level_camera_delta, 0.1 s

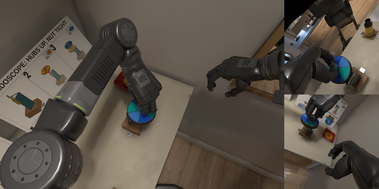R 233 449 266, 0 100 0, -83 0 56, 33, tips 15 23 124, 23 71 126, 6 70 125, -10 40 66, -22 39 60. L -4 486 234, 1 100 0, -62 0 78, 20, tips 17 -29 124, 25 -65 126, 6 -63 125, -10 -43 56, -22 -42 51. Base. Camera 691, -1 87 49, 100 1 0

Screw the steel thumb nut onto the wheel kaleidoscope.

R500500500500500500499t500500500i500500500m500500500r500499499l500500500 L499500500500467501503t500501500i500498500m500497500r500501500l500500500 B500500500
